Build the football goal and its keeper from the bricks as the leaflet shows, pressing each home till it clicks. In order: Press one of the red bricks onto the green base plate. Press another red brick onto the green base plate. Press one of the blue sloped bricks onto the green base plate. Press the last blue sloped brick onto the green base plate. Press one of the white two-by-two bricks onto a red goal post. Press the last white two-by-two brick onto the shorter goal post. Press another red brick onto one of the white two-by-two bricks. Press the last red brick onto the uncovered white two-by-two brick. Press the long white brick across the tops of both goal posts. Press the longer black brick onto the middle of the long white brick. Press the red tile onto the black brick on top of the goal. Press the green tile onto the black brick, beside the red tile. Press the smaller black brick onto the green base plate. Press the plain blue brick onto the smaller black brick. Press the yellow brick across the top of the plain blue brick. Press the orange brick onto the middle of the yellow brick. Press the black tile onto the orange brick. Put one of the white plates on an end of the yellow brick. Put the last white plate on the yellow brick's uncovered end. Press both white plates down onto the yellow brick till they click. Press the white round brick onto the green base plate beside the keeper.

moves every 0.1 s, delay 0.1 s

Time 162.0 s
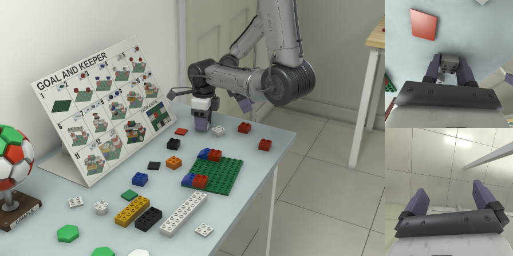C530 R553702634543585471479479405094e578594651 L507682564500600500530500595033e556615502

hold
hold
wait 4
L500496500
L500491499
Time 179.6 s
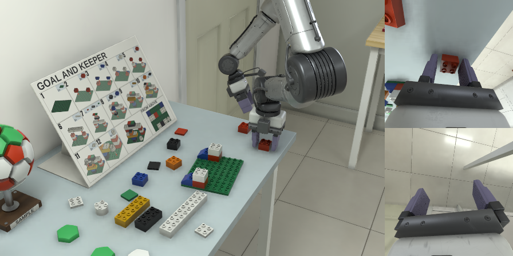C530 R553702634543585471479479405094e578594651 L552681534500600500591500459041e561594464

L500500500500500500463
hold
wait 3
L499496500
L498492499
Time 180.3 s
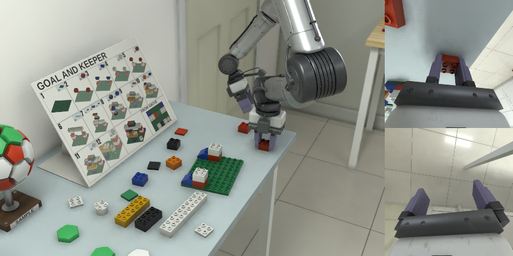C530 R553702634543585471479479405094e578594651 L552681534500600500591500459030e561594464

L493487497
L486484494500499500500
L477482490
L469482486500498500500
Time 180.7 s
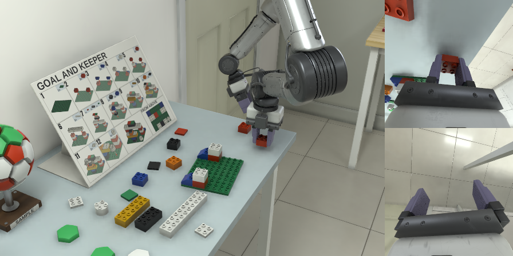C530 R553702634543585471479479405094e578594651 L549676533500600500592500460030e560592461

L464483485
L462484484500498500500
L461485484
L461485483500498500500
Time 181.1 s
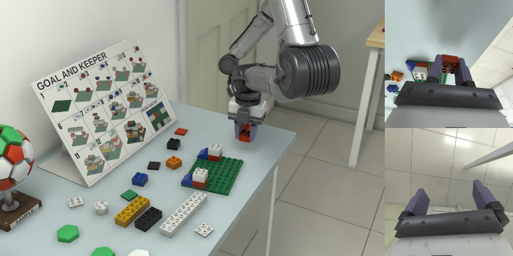C530 R553702634543585471479479405094e578594651 L535669527500600500593500462030e554588455

L463488484
L467492486500498500500
L476499490
L484505493
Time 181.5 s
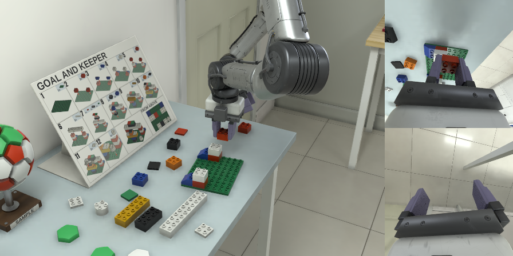C530 R553702634543585471479479405094e578594651 L519664520500600500594500465030e547585451

L492509497
L497508499500499501500
L499505500
L500502500500500500500
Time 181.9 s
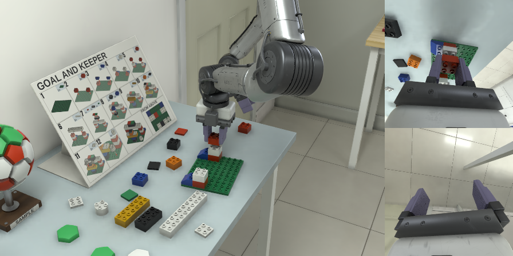C530 R553702634543585471479479405094e578594651 L514666518500600500594500466030e545585451

L500500500
hold
hold
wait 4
L500503500
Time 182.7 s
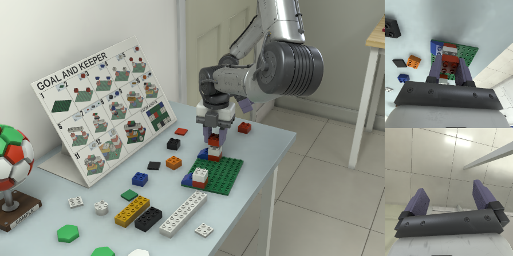C530 R553702634543585471479479405094e578594651 L514667518500600500594500466030e545586451

L500506500
L500506500
L500505500
L500505500
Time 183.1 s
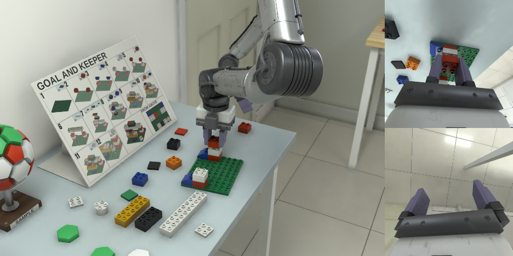C530 R553702634543585471479479405094e578594651 L514669518500600500594500466030e545586452

L500507501
L500509500
L500511500
hold
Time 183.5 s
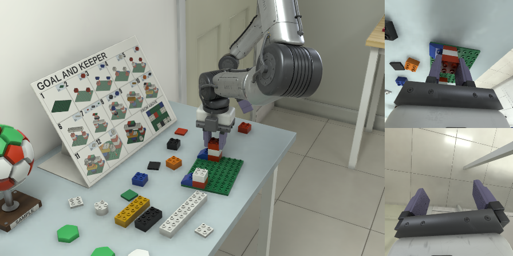C530 R553702634543585471479479405094e578594651 L514670518500600500594500466030e545587452

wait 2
L500505500
L500501500499500500511
L500500500
L500500500500500500500
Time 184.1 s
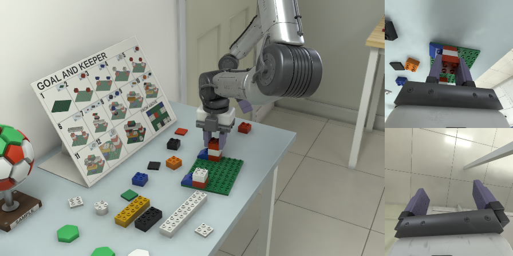C530 R553702634543585471479479405094e578595651 L514670518500600499594500466032e545587452

hold
L500499500
L500495500
L500490500500500500506
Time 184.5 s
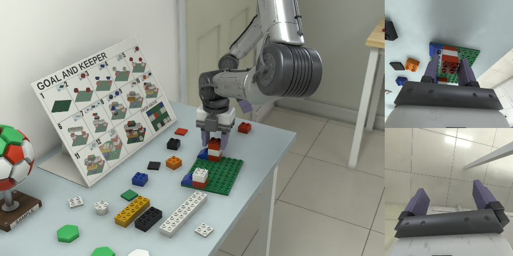C530 R553702634543585471479479405094e578594651 L514670518500600500594500466041e545587452

L501484502500501500500
L503479505500502500500
L508481513500503500500
L513488522500503500500
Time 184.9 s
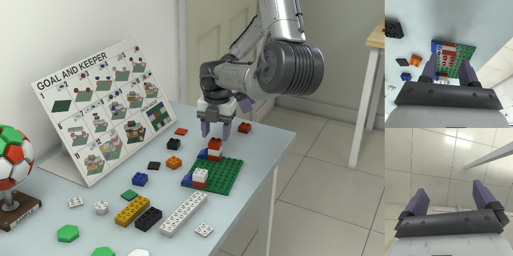C530 R553702634543585471479479405094e578594651 L515663520500600500593500464047e545585451

L519500533500503500500
L524508541500504500500
L527513544500504500500
L528515545500504500500
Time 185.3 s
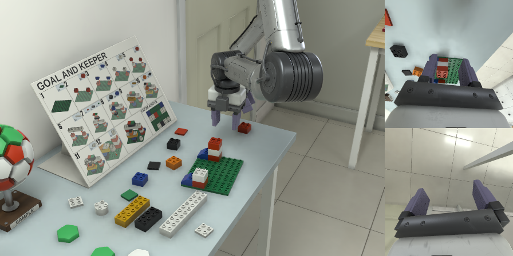C530 R553702634543585471479479405094e578594651 L524663534500600500591500459047e547593458

L527516545500504500500
L526516543501504500500
L522515536501504500500e504518530
L517513528500503500500
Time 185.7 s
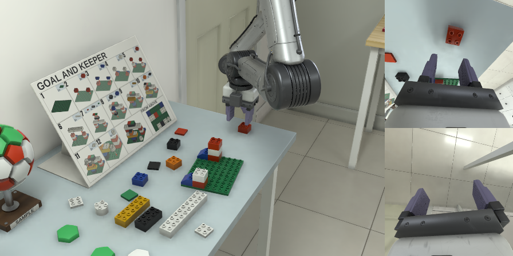C530 R553702634543585471479479405094e578594651 L535670553500600500589500454047e552604473

L510510517500502500500
L506508509
L502504503
hold
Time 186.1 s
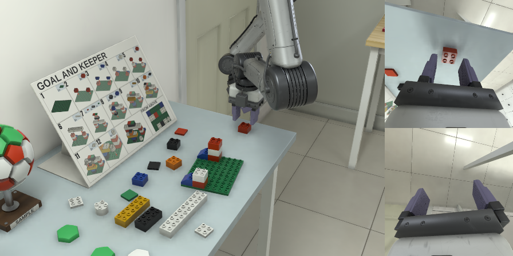C530 R553702634543585471479479405094e578594651 L540674559500600500587500451047e553608481

hold
hold
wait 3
L500510499
L500518499
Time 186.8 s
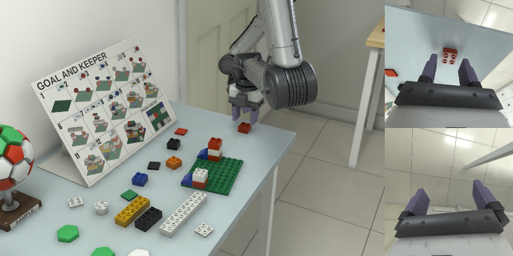C530 R553702634543585471479479405094e578594651 L540674559500600500587500451047e553608481

L500518499
L500513500
L500507499
hold
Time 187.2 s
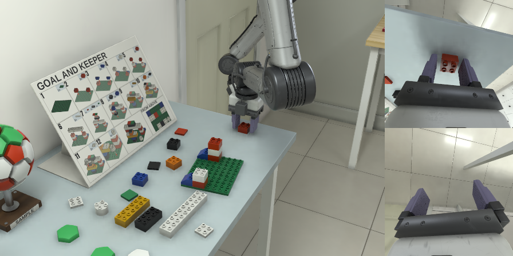C530 R553702634543585471479479405094e578594651 L540681559500600500587500451047e553609482

hold
L500500500500500500460
L500500500500500500460
L500500500500500500460
hold
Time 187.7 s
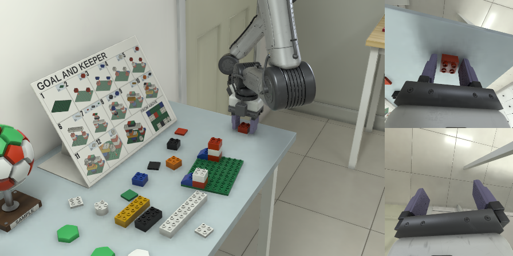C530 R553702634543585471479479405094e578594651 L540681559500600500587500451044e552609482

L500500500500500500460
hold
hold
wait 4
L500495500
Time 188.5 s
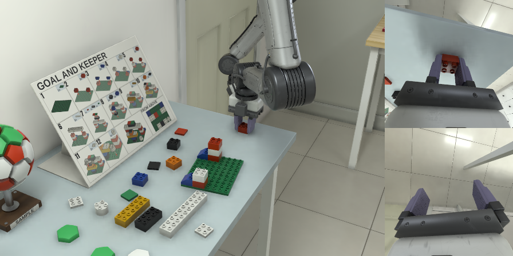C530 R553702634543585471479479405094e578594651 L540681559500600500587500451030e552609482

L500489500
L500481499
L499474497
L495472491500499500500
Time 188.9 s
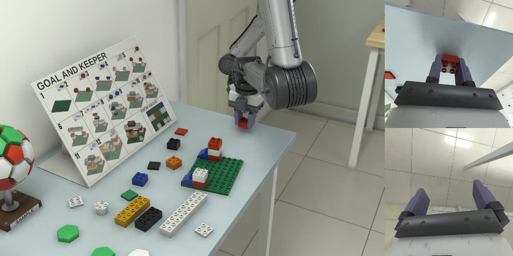C530 R553702634543585471479479405094e578594651 L539675559500600500587500451030e553608481

L490474482500498500500
L485480470500497500500
L481486461499497500500
L478491456499498500500
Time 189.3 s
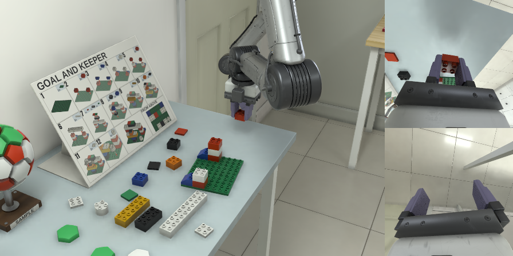C530 R553702634543585471479479405094e578594651 L535665549500600500589500454030e552604473

L477494454500498500500
L477494453500497500500
L476494453500497500500
L477494454500498500500
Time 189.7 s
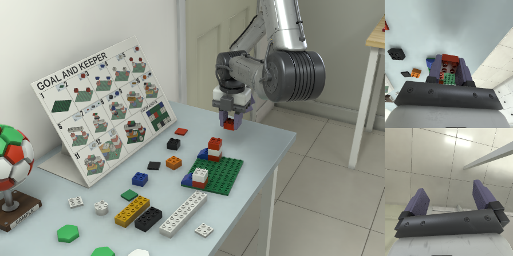C530 R553702634543585471479479405094e578594651 L525662530500600500591500457030e549592458

L476493453500498500500
L477493453500497500500
L477494453500497500500
L477494454500498500500
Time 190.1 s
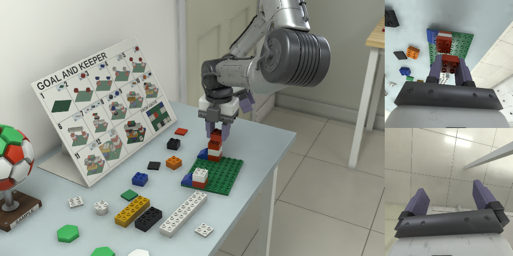C530 R553702634543585471479479405094e578594651 L514659510500600500592500461030e545578445

L477495455500498500500
L480501461500497500500
L485509470
L490516481500499500500
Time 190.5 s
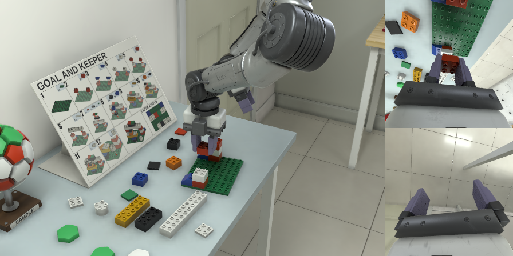C530 R553702634543585471479479405094e578594651 L505659492500600500593500464030e543565438

L495519489500499500500
L498517496
L500512500
L501506500
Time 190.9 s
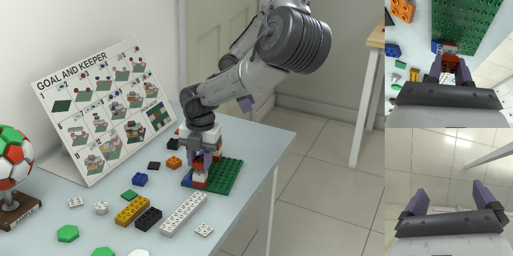C530 R553702634543585471479479405094e578594651 L503666488500600501594500465030e542567439

hold
L500500500
hold
hold
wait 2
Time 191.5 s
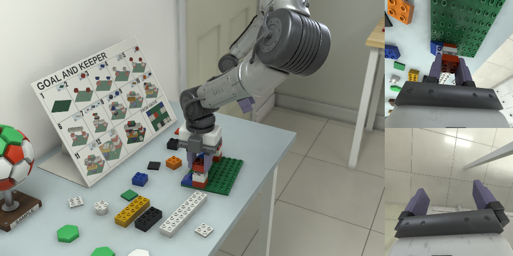C530 R553702634543585471479479405094e578594651 L503667488500600500594500465030e542568439

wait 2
L500503500
L500506500
L500506500
L500504500
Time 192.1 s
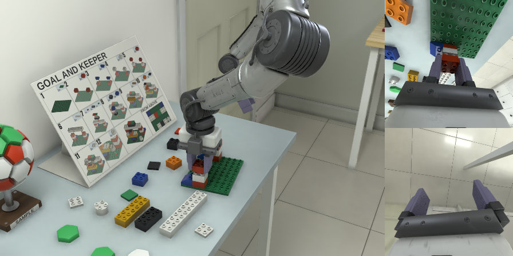C530 R553702634543585471479479405094e578594651 L503669488500600500594500465030e542569440

L500505499
L500507499
L500509500499500500500
L500510500
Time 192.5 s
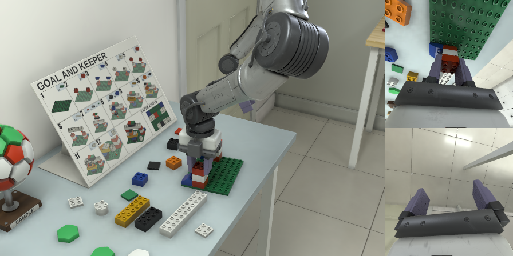C530 R553702634543585471479479405094e578594651 L503670488500600501594500465030e542570440

hold
hold
L500509500
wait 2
L500505500
L500501500500500500511
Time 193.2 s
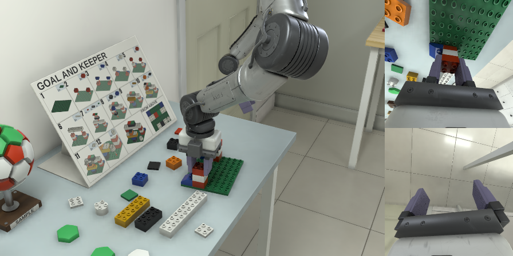C530 R553702634543585471479479405094e578594651 L503670488500600500594500465030e542571440

L500500500
hold
hold
hold
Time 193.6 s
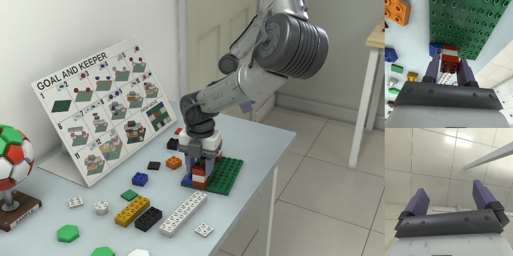C530 R553702634543585471479479405094e578594651 L503670488500600500594500465041e542570440

hold
L500499500
L500496500
L500491499500500500506
L499483498500501500500
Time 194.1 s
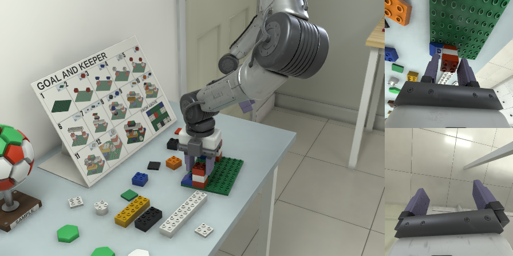C530 R553702634543585471479479405094e578594651 L503669488500600500594500465041e542570440

L499479495500502500500
L496483488500504500500
L493490480500506500500
L490502470500507500500
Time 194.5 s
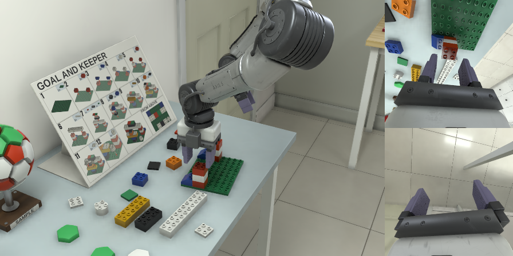C530 R553702634543585471479479405094e578594651 L502662485500600500592500461047e543564437

L488512463500507500500
L487518459500507500500
L487519460500507500500
L489519467500506500500
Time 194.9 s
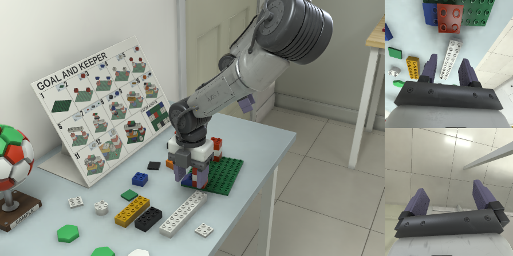C530 R553702634543585471479479405094e578594651 L497667469500600500588500452047e541560436

L491517474500505500500
L494513484500504500500
L497509492
L500505497
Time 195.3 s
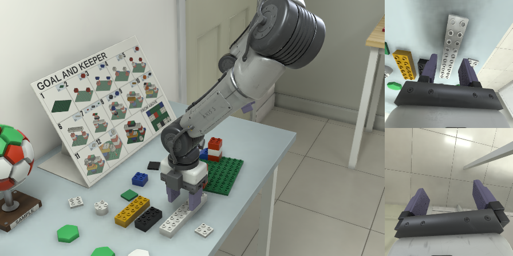C530 R553702634543585471479479405094e578594651 L493673459500600500584500446047e539563436

L500501499
hold
hold
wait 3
L500509499
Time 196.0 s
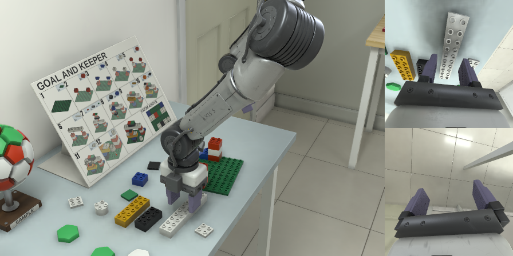C530 R553702634543585471479479405094e578594651 L493674459500600500584500446047e538563437

L500518499
L500519501
L500513501
L500506500
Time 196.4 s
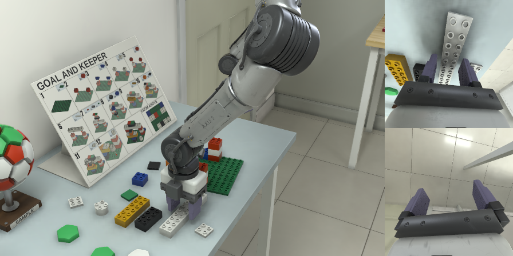C530 R553702634543585471479479405094e578594651 L493680459500600500584500446047e537567439

hold
hold
L500500500500500500460
L500501500500500500460
L500501500500500500460
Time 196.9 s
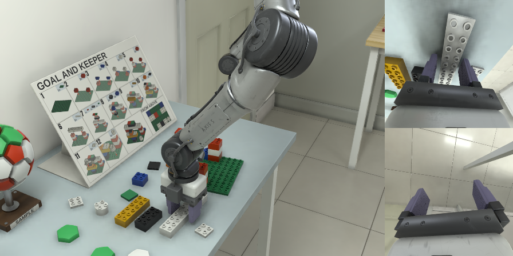C530 R553702634543585471479479405094e578594651 L493681459500600500584500446047e537569439

L500500500500500500460
L500500500500500500465
hold
hold
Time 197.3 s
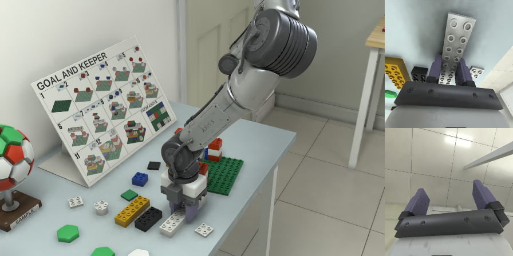C530 R553702634543585471479479405094e578594651 L493681459500600500584500446030e537569439

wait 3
L500495500
L500488500
L500477499
L500469500500499500500
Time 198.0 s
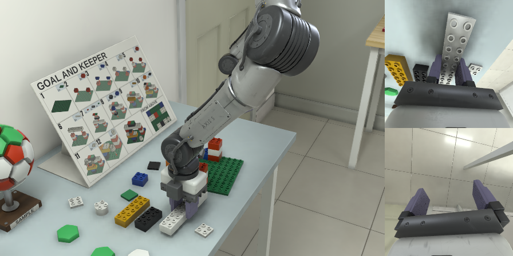C530 R553702634543585471479479405094e578594651 L493678459500600500584500446030e537567438

L501463503500498500500
L502462508500497500500
L505469517500496500500
L509478527500495500500
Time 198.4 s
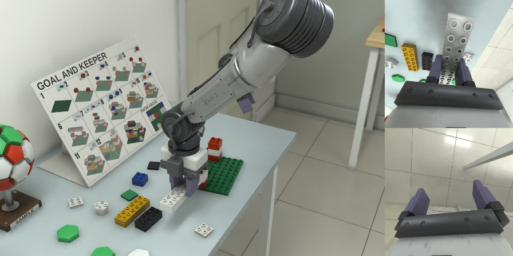C530 R553702634543585471479479405094e578594651 L494662461500600499586500449030e541557434

L513489538500495500500
L516496546501495500500
L517500550501494500500
L517500549500494500500
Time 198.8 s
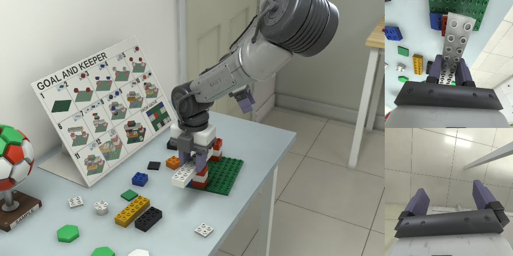C530 R553702634543585471479479405094e578594651 L500658478500600500590500455030e543556434

L517501548500495500500e497525511
L515503545500495500500
L512505537500496500500
L510508528500497499500
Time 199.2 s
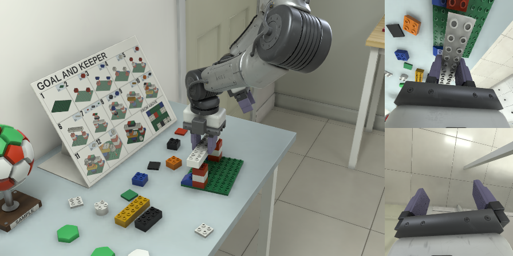C530 R553702634543585471479479405094e578594651 L507659497500600500593500463030e542566438

L506508516501498499500
L502507506
L500504501500499500500
hold
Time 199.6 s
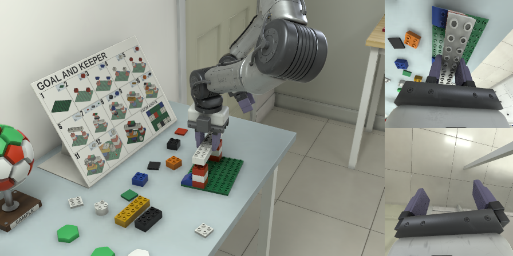C530 R553702634543585471479479405094e578594651 L509662503500600500594500465030e542573442

L500500500
hold
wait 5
L500504500
L500507500
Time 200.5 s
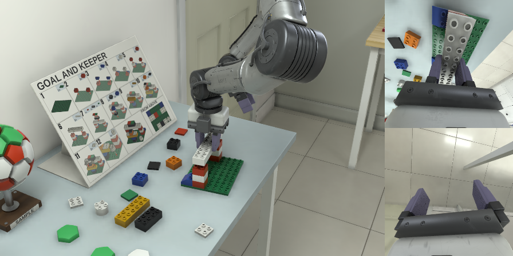C530 R553702634543585471479479405094e578594651 L509662503500600500594500466030e542573442

L500507501
L500505501
L500506500
L500508500
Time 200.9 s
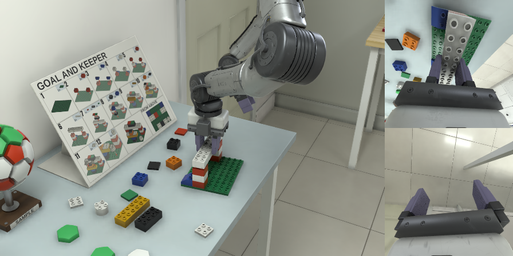C530 R553702634543585471479479405094e578594651 L509664503500600500594500466030e542575443

L500512500
L500516500
L500513500
hold
